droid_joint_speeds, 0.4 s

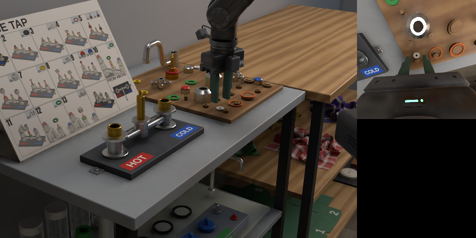R joints -65 43 98 0 39 36, 309 380 51, 0 0 -100, 48 -88 0, 32. Torso joints 476. Base. Camera -925 768 546, 89 -20 -40, -21 -98 1

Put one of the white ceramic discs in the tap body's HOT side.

[0.00, 0.12, -0.01, 0.00, -0.09, 0.00, 0.71, 0.000, 0.000, 0.000, 0.000]
